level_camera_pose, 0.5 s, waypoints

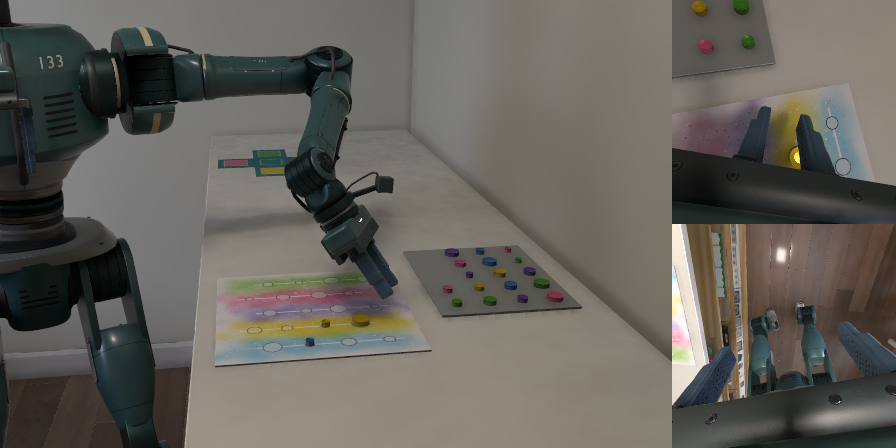R -446 229 880, 0 100 0, -90 0 -44, 110. L 76 454 1028, 56 82 -15, -26 0 -97, 29. Base. Camera 510, 0 33 95, 100 0 0
R388557470500600500410500456110 L519613507556582485474500403029 B500500500

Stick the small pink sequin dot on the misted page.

L546616528556582485475500403029
